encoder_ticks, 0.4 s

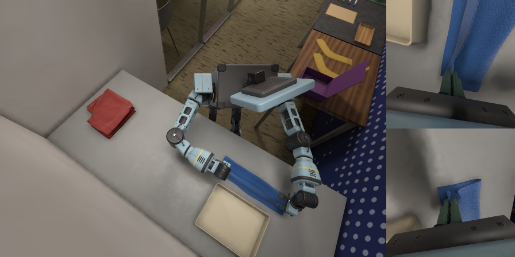R joints 120 33 -82 89 -77 92 1, 529 -125 820, -23 21 -95, -79 53 31, 4. L joints 123 9 -75 27 79 -86 -108, 749 198 829, 14 -9 -99, -81 56 -17, 3. Torso joints 282. Base. Camera 749 -358 1907, -42 5 -90, 3 100 4
3409,2419,1112,3061,1177,3093,2061,4,3447,2155,1194,2354,2945,1074,819,3,282,0,0,2048

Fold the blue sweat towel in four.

3447,2421,1129,3120,1193,3118,2129,4,3468,2220,1208,2470,2948,1012,869,4,282,0,0,2048
